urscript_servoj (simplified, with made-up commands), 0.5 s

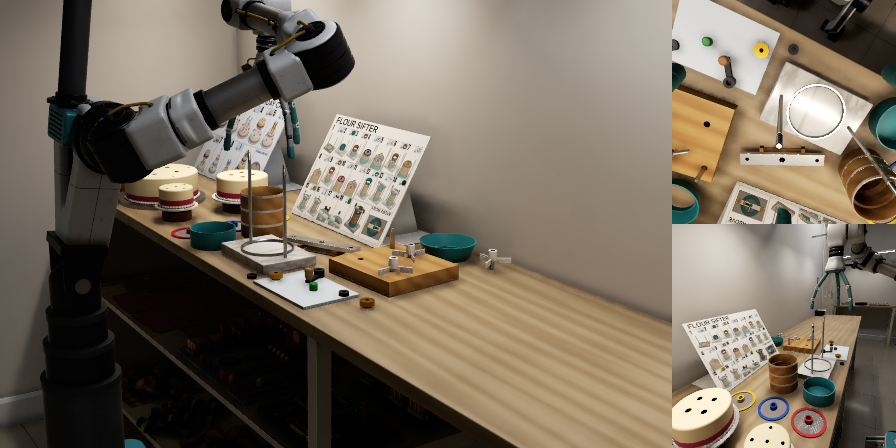R joints 124 28 -80 119 121 -97 4, 444 -2 288, 0 0 -100, 0 100 0, 175, tips 0 -96 200, 83 48 200, -83 48 200. Torso joints 249. Base. Camera -410 -1865 674, 46 85 -26, 88 -48 0
servoj([2.1678, 0.4913, -1.4043, 2.0703, 2.1183, -1.6970, 0.0783])
rq_move(0)
set_thumb([0.000, -0.096, 0.200])
set_index([0.083, 0.048, 0.200])
set_middle([-0.083, 0.048, 0.200])
set_torso([0.249])
set_base([0.000, 0.000, 0.0000])

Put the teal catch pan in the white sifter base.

servoj([2.1689, 0.4758, -1.4063, 2.0610, 2.1182, -1.6975, 0.0834])
set_base([-0.005, 0.014, 0.0493])
